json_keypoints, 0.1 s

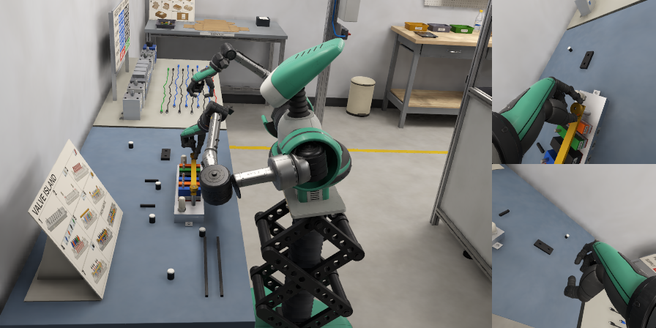R 379 -418 225, 0 2 -100, 100 0 0, 16, tips 17 25 106, 17 68 108, 7 44 74, -10 40 66, -21 39 59. L 401 -127 112, 0 0 -100, -76 65 0, 5, tips 1 -30 125, 29 -57 126, 7 -44 70, -10 -42 62, -21 -41 57. Base. Camera 421 1564 897, -11 -89 -44, -99 9 7
{"right": {"points": [378.0, -420.3, 344.7, 360.7, -418.4, 224.6, 396.5, -418.5, 224.8], "thumb": [17.2, 25.2, 106.3], "index": [17.4, 68.2, 107.9], "middle": [6.6, 43.7, 73.6], "ring": [-9.7, 40.0, 66.2], "little": [-21.5, 39.4, 59.3]}, "left": {"points": [400.6, -127.8, 231.7, 391.4, -119.1, 111.7, 410.7, -135.5, 111.7], "thumb": [1.4, -30.2, 125.3], "index": [29.2, -56.9, 126.2], "middle": [6.7, -44.2, 70.3], "ring": [-10.1, -42.0, 62.2], "little": [-21.0, -40.6, 56.6]}, "base": [0.0, 0.0, 0.000]}

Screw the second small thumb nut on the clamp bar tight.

{"right": {"points": [379.0, -420.3, 344.4, 361.5, -418.4, 224.3, 397.4, -418.5, 224.4], "thumb": [17.2, 25.2, 106.2], "middle": [6.6, 43.7, 73.3], "ring": [-9.8, 39.9, 65.5], "little": [-21.0, 39.5, 59.4]}, "left": {"points": [402.4, -127.9, 230.9, 391.8, -118.1, 110.8, 414.1, -137.0, 110.9], "thumb": [-0.1, -27.2, 124.7], "index": [31.3, -62.4, 126.0], "middle": [6.6, -44.3, 69.6], "ring": [-10.2, -41.9, 62.1], "little": [-20.9, -40.6, 56.3]}, "base": [0.1, 0.0, 0.000]}
